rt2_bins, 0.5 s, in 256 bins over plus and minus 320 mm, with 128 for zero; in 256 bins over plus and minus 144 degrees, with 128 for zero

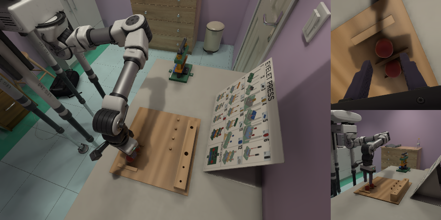R 630 -322 69, -1 1 -100, -96 29 1, 44. Base. Camera 852 -489 639, -19 56 -81, 97 26 -5

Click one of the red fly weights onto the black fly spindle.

0 127 125 124 128 128 129 152 128 128 128
